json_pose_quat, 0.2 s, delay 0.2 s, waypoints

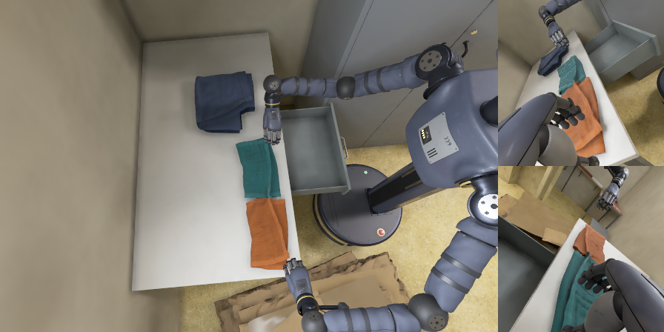R 559 -226 916, 2 14 -99, 6 99 14, 65, tips 16 7 124, 21 87 126, 4 86 125, -13 87 122, -28 89 109. L 552 350 939, 2 -12 -99, -8 99 -12, 57, tips 15 -11 125, 21 -83 126, 4 -82 126, -13 -83 121, -28 -85 110. Base. Camera 703 299 2025, -1 -33 -94, -99 10 -2
{"right": {"position": [0.559, -0.226, 0.916], "rotation": [0.010, 0.029, 0.997, 0.071], "gripper": 0.065, "thumb": [0.016, 0.007, 0.124], "index": [0.021, 0.087, 0.126], "middle": [0.004, 0.086, 0.125], "ring": [-0.013, 0.087, 0.122], "little": [-0.028, 0.089, 0.109]}, "left": {"position": [0.552, 0.350, 0.939], "rotation": [0.009, -0.042, 0.997, -0.059], "gripper": 0.057, "thumb": [0.015, -0.011, 0.125], "index": [0.021, -0.083, 0.126], "middle": [0.004, -0.082, 0.126], "ring": [-0.013, -0.083, 0.121], "little": [-0.028, -0.085, 0.110]}, "base": [0.000, 0.000, 0.000]}

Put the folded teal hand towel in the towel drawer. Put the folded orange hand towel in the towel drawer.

{"right": {"position": [0.584, -0.227, 0.925], "rotation": [0.020, 0.038, 0.997, 0.068], "gripper": 0.059, "thumb": [0.015, 0.010, 0.124], "index": [0.021, 0.085, 0.126], "middle": [0.004, 0.083, 0.125], "ring": [-0.013, 0.084, 0.122], "little": [-0.028, 0.087, 0.109]}, "left": {"position": [0.577, 0.335, 0.943], "rotation": [-0.001, -0.015, 0.998, -0.053], "thumb": [0.015, -0.010, 0.125], "ring": [-0.012, -0.084, 0.121]}}
